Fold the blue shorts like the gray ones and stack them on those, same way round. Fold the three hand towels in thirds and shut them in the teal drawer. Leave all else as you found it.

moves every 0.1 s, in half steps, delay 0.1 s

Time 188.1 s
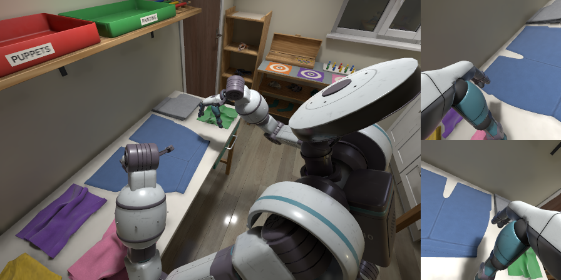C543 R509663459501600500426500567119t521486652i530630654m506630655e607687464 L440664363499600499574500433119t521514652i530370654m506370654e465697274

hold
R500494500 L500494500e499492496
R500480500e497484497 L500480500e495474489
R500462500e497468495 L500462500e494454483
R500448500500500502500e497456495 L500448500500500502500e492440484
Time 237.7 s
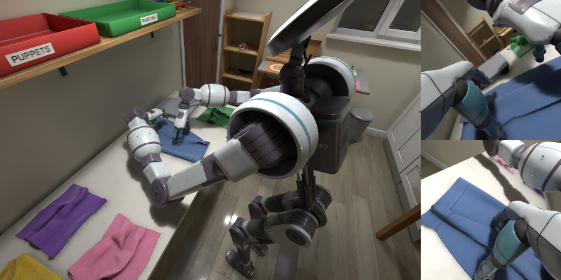C543 R469708477504600509459510409117t522491653i530629654m506629655e583662516 L430702493506595531461531413115t521510653i529375655m505374655e465683361

R500500502502500500500i500497501 L500500502
R504496507505500497500m499498500 L504500507
R505492513507500496500i500498500m499498500 L507500513
R507490519509498496500i500498500m500497500 L509502520
R510492522509498496500 L510502524
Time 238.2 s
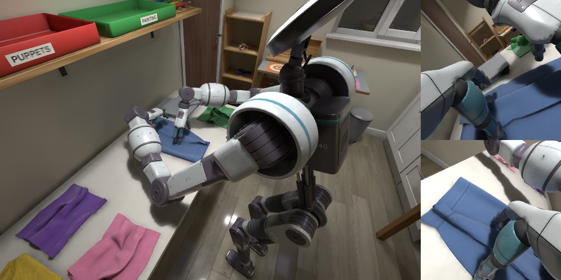C543 R470707479505599512459514410115t522491653i530625655m505628655e582660517 L431702495506595531461531413115t521510653i529375655m505374655e466683363

R511494526507500496500i500501500 L513500528
R511498528m500498500 L514500530
R512498530 L514500530
R514500530 L514498530
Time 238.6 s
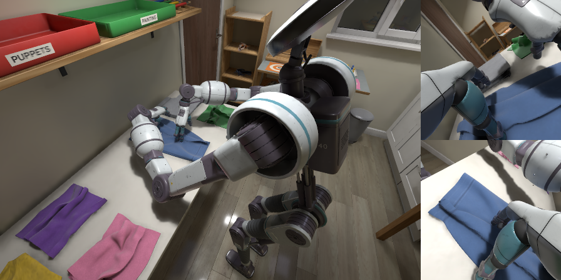C543 R472706483507598516460518410115t522491653i530626654m506626655e583659518 L433703500507595531461531413115t521510653i529375655m505374655e466683366

R513500528 L514498530
R513502528 L514500530
R512500530i500499500 L514502530
R511500528 L514500531
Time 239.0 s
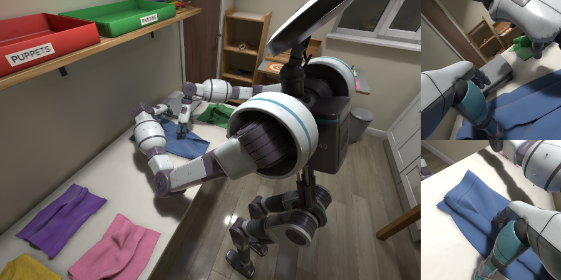C543 R475706490507598516460518410114t522491653i530627654m506625655e587657521 L436703507507595531461531413115t521510653i529375655m505374655e468682372

R511500528 L514498531
R513500528i500498501 L512498530
R513498528m501500500 L514498530
R511496526 L514496530
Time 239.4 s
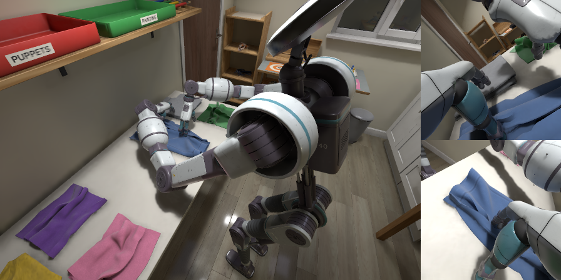C543 R478706495508598516460518410114t522491653i530626654m506625655e590657522 L438702513507595531461531413115t521510653i529375655m505374655e468681376

R510492524 L515492527500502502500
R510490524 L513488526
R512488524i500501500 L515486527
R512490524m499499500 L515488527e489484513
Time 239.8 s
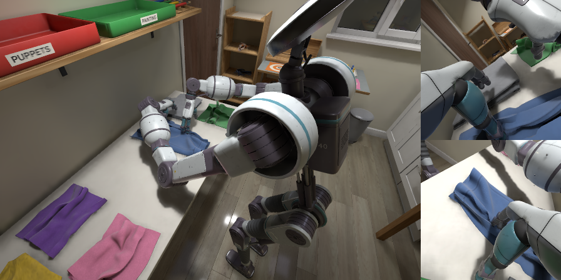C543 R480704501507598516460518410114t522491653i530625655m506626654e593655524 L442700519506595531460531413115t521510653i529375655m505374655e469680383

R510490524m499500500 L515492527e480478509
R510492524 L511492528e486482512
R510494524 L515496527
R512496524 L516496529
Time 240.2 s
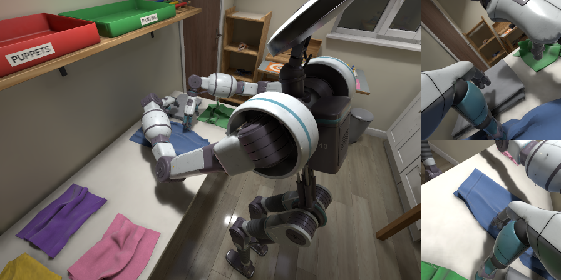C543 R482702505507598516460518410113t522491653i530624655m506626654e594653525 L444699524506595531460531413115t521510653i529375655m505374655e467676384

R512494524 L516494529
R512496522 L513494528
R506498517 L511498520
R503498512 L505498513
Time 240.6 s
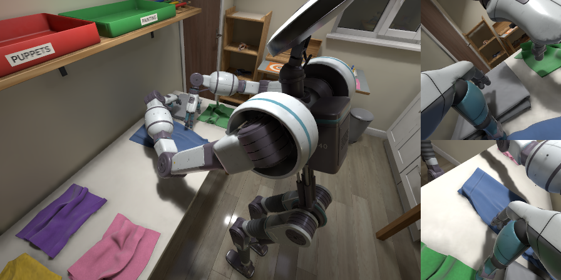C543 R485701511508598516460518410113t522491653i530624655m506626654e597652526 L448698531506595531460531413115t521510653i529375655m505374655e468675390

R501500506 L501500506
hold
hold
hold
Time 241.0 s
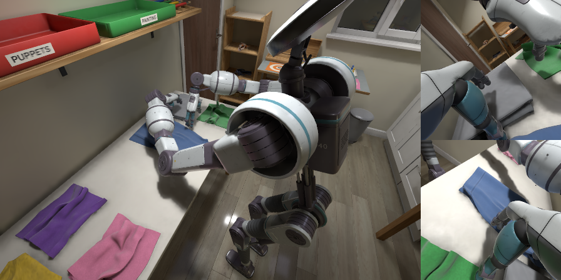C543 R485701512508598516460518410113t522491653i530624655m506626654e597652526 L448698532506595531461531413115t521510653i529375655m505374655e468675391

R498496500499508502500 L499496496500496498500
R495492503497516503500e513496503 L498492492499490496500
R493486506493524504500 L497486486499484496500e489504474
R489482507491530506500 L496484483499482494500e488504468
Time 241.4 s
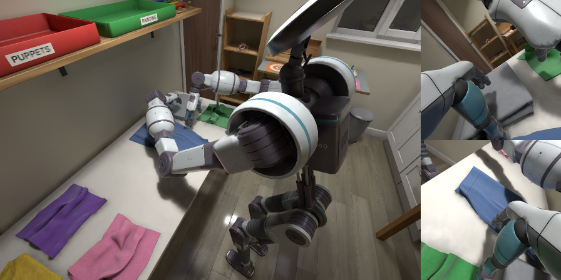C543 R485700512508599514453516413113t522491653i530624655m506626654e599652526 L448697531506595531465531412115t521510653i529375655m505374655e468675390

R489484507491534506500 L495486479500482494500e492510469
R489482507491534506500 L495484481500482492500
R489482507491534506500 L493484479499480494500
R489484507493534506500 L495482479499480494500
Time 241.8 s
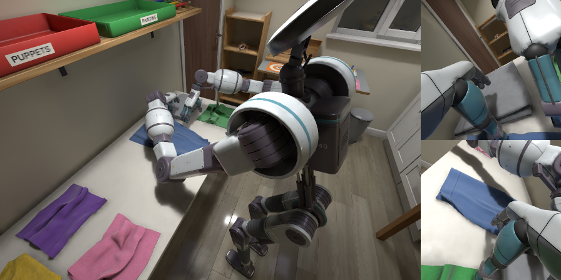C543 R482695513506600505431508428113t522491653i530624655m506626654e604653526 L447692526506595531481532407115t521510653i529375655m505374655e467677382

R488484509493534506500 L494486477499480494500
R489482507491534506500 L492484477499480494500
R489482507491534506500 L492484477499482494500
R489484507491534506500 L494484475498482492500
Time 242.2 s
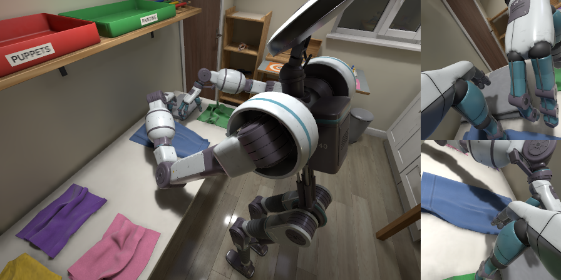C543 R480692515503600499416502445113t522491653i530624655m506626654e607654526 L445690522506595531494531405115t521510653i529375655m505374655e467680379

R487484507491534506500 L494484475498480492500
R487484507491534506500i500502499 L493484473499480494500t500499500m500501500
R487484507493534504500t500501500i500503499m500499500 L493486473498480492500
R487482505493534504500t500506501i501500500m500498500 L491484473498480490500t500499500i500501500
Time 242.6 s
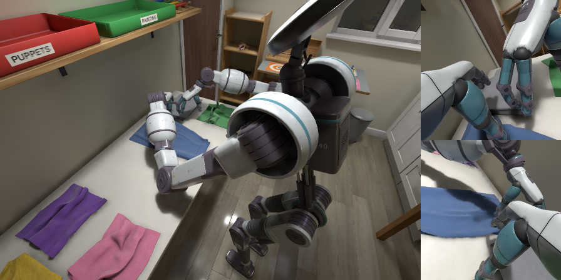C543 R477688516498600492405496470112t522491653i529622656m506626654e612656525 L444686516507595531511530405114t521509653i529375655m505375654e469683373

R487482505490534502500t500501500i500503499m500499500 L491484471496478491500
R487484505490534501500t500504501i500501500m500498500 L490486469493478489500t500499500i500502500m500502500
R484482504490534501500t500510502i500497501m500496501 L490486469493478487500t500496501i500502501
R484482504490534501500t500500499i500503499m500498500e500502500 L488484470495478487500t500498500i500501500
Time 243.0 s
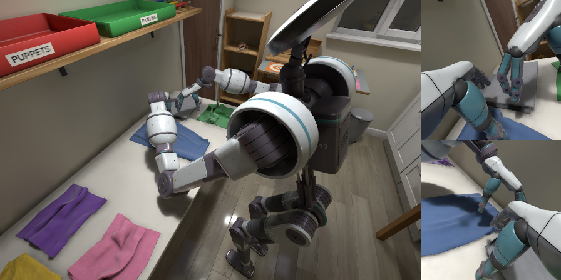C543 R474685517494599486400494495105t522497654i530622656m506623655e612657524 L442683510510595529529525407111t521508653i529377655m505376654e470685370

R484484502492534500500i500501499 L490486468495478489500t500497501i500502500
R484482502492534502500t499494498i500501498 L492486467493478489500t500492502i500506501m500503501
R484482500490534502500t500498500i500499500 L489484466493478487500t500500499i501500500m500502500
R484484500490534501500t500506501m500497500 L489484464493478487500t500496500i500502500
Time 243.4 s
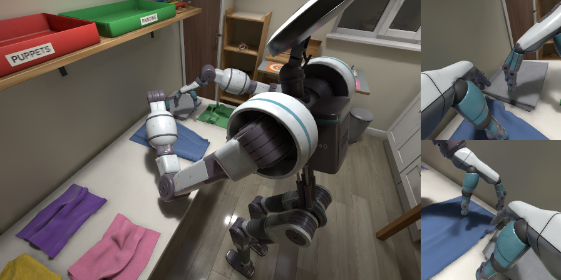C543 R470681517490598482402493518107t521495653i530622655m506622655e612658524 L440680503513595527543519412103t522502655i529380656m505378655e471686369

R483484498492534500500t500501500i500499500m500499500 L489486464495478487500t500487501i500508501m500505500
R483482498492534500500t500504500i500498500m500499500 L488486462495478487500t500502499i500500499m500502500
R481482497490534501500t500513501i500491501m500496500 L490486461493478487500t500499500i500499500
R481484497490534501500t499500500i500500499m500498500 L488484460493478489500t500497500i500501500m500502500
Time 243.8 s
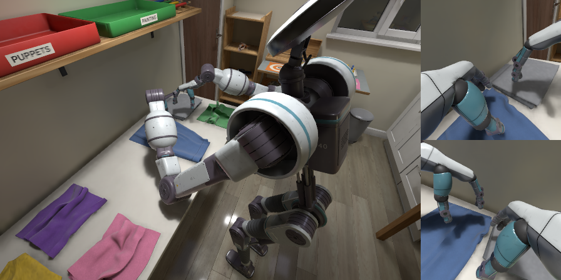C543 R466677517484596477411496545098t522500654i530619655m506620655e608661521 L438676494519595526560510421097t522500654i530382655m505381655e472688366

R483484498492534500500t500499500i500502500m500499500 L488486460493478489500t500503500i500498500m501500500
R483484498492532500500t500493499i500504499 L488488460493478487500t500499500i500502500m500502500
R485486498494526500500i500499500 L490488468493482489500t500506499i500497499m500499500
R489492497496518499500 L492492477496488493500t500502500m500501500
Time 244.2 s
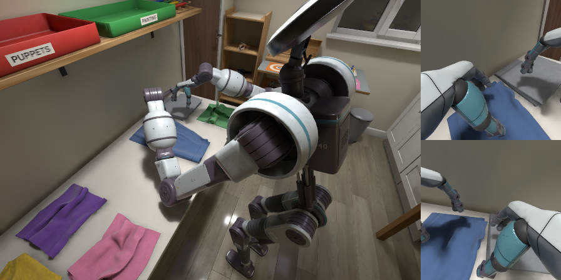C543 R463674516479594475422499562100t521499654i530620655m506619655e604663520 L436674487522594526571502430096t521499654i530383655m506382655e473688365

R494496500 L495496489t500492501i500505501m500504500
R498498500500502500500 Lt500482501i500511502m500507500
Lt501480500i500513501
Lt500510498i500495499m500496500
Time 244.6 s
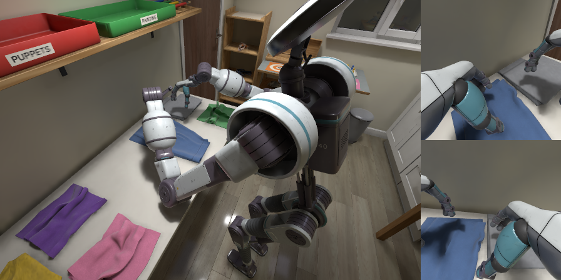C543 R461673516477594475426500567100t521498653i530618655m506619655e601664519 L435673485523594526574500433075t522486655i530391657m506388655e473688364

hold
B496497502
Lt500506499i500497499 B490493506
B482487512
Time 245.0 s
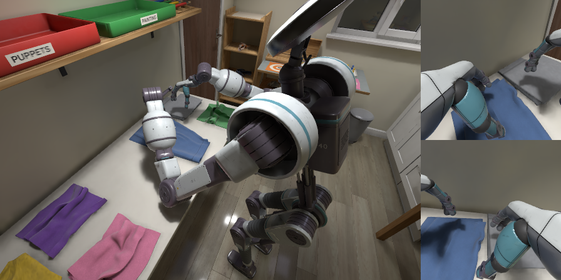C543 R462673516478594475425500566100t521498653i530618655m506619655e601664519 L435674484523594526574500433099t521501653i530382655m506382655e473688364

B475481516
B468476520
B462471524
B458467527
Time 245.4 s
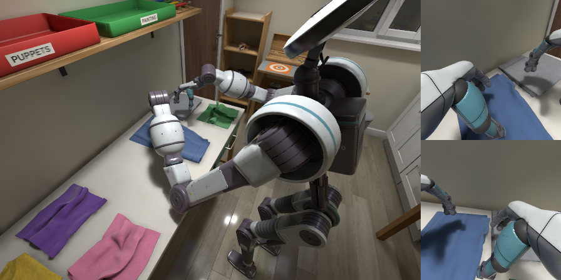C543 R469673508479594474422500563100t521498653i530618655m506619655e607664518 L444673475522594527577500436099t522502653i530382655m506382655e485688358

B454464530
B451463532
B449461533
B449460533
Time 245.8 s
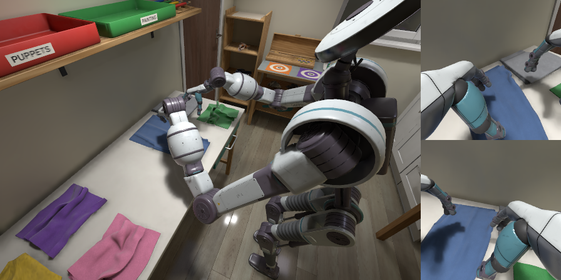C543 R482673495481594472417500555100t521498653i530618655m506619655e618664517 L460673461519594529583500444099t522502653i530382655m506382655e511688348

B449460533
B451462532
B453464530
B457467528
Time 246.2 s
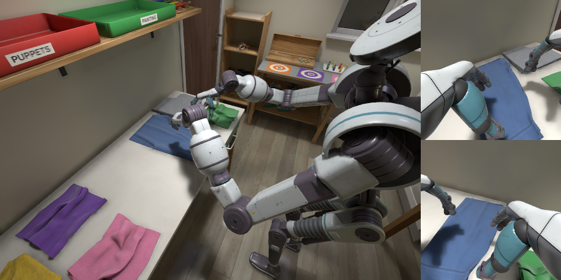C543 R500673482484594470411500546100t521498653i530618655m506619655e634664518 L482673445516594531588500452099t522502653i530382655m506382655e547688338

B462471525
L498502500 B467475521
B473480517
B480485513
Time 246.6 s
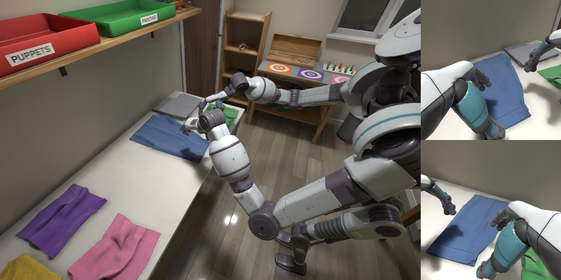C543 R510673475486594469409500541100t521498653i530618655m506619655e641664519 L494673438514594531591501458099t522502653i530382655m506382655e564688334

B488491508
B495496503
hold
hold
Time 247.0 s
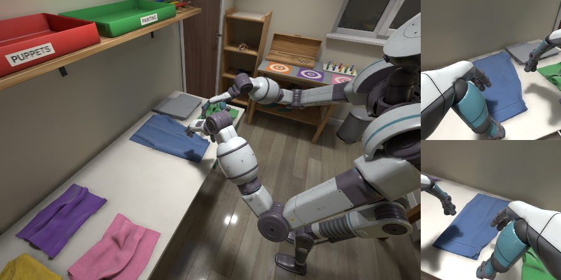C543 R514673473486594469408500539100t521498653i530618655m506619655e645664520 L499673435513594532591501460099t522502653i530382655m506382655e572688333

hold
hold
hold
hold
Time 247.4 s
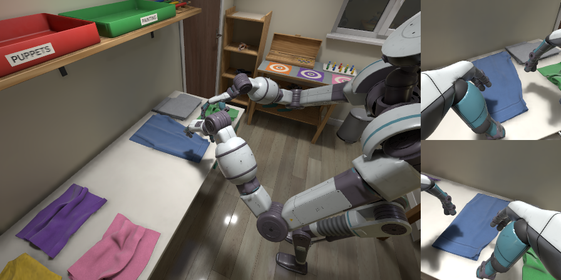C543 R513673473486594469408500539100t521498653i530618655m506619655e645664520 L498673435514594532591500459099t522502653i530382655m506382655e572688333

hold
R484506500501500504500 L483504504501500504500
R467510500504500507500 L463508509504500507500
R450518498505500511500 L446516514505500511500
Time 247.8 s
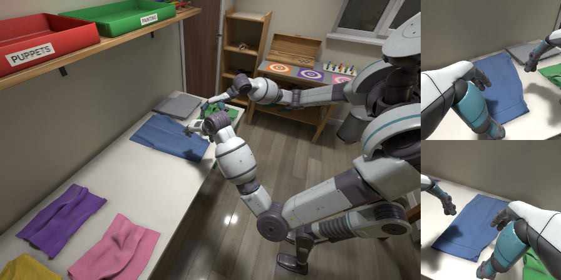C543 R510674473484594470408497539100t521498653i530618655m506619655e643665519 L495674436511594532591503459099t522502653i530382655m506382655e572688333

R440524501506502515500 L436524516506500515500
R440530499506502517500 L436530516508500516500
R444532500507502519500 L442532515509500518500
R450534498507502519500 L450534513509500518500
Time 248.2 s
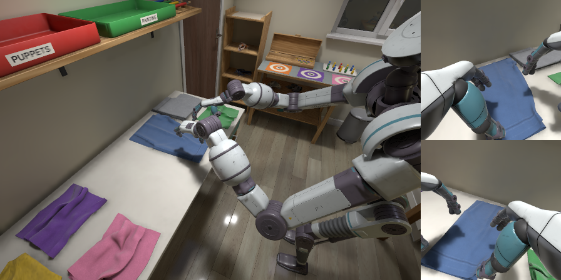C543 R497680474474593474409486539100t521498653i530618655m506619654e639669513 L481679440502593537590514459099t522502653i530382655m506382655e571688334

R454538499507502519500 L455538511509500518500
R456542499509502518500e500524475 L461542508509500518500
R460546498509502518500e502526475 L468544506509500518500
R465546501507502519500e505530472 L476546502509500518500
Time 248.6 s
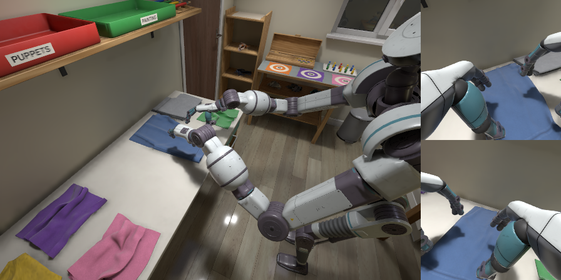C543 R488688473463591480412473539100t521498653i530618655m506619654e638673508 L472687442491590542587527460099t522502653i530382655m506382655e574690333

R471548499506502517500e509532469 L482548501508500516500
R475548498506502515500e505528470 L487550499507498513500
R479552499502502510500 L492552500504498507500
R484546500 L496546499501500504500
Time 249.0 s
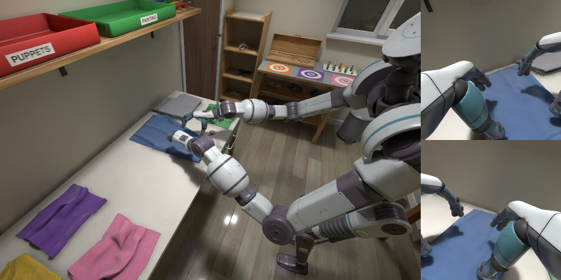C543 R482698473455588483415464538100t521498653i530618655m506619654e639679502 L469697442483587545585536462099t522502653i530382655m506382655e580694332

R490532501 L498532499
R496518501 L500518498
hold
hold
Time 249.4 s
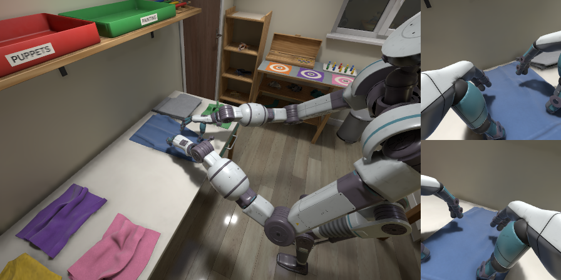C543 R481703473454587483415463539100t521498653i530618655m506619654e639680500 L469702442483587545584537461099t522502653i530382655m506382655e581694331

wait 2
R498500499 L498502500
R498502499
L500502502
R500504500 L500502502
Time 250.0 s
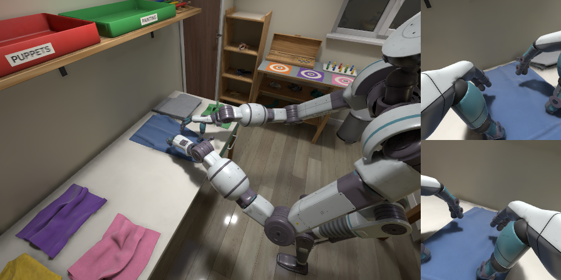C543 R481703473454587483416463539100t521498653i530618655m506619654e639680500 L468702442482587545584537461099t522502653i530382655m506382655e581694332

R498504499 L500504502
L499504502
R498502499
R498502500 L498502500
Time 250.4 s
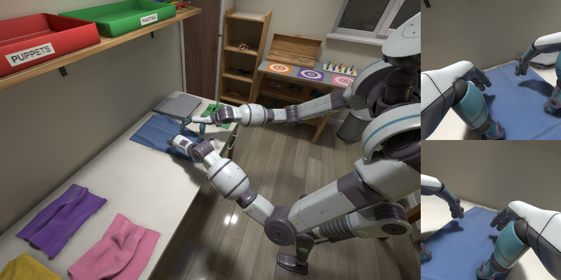C543 R480704473454587483416463539100t521498653i530618655m506619654e638680500 L468702442483587545584537461099t522502653i530382655m506382655e581694332

R498504500 L498504500
hold
R498504499 L500504502
hold
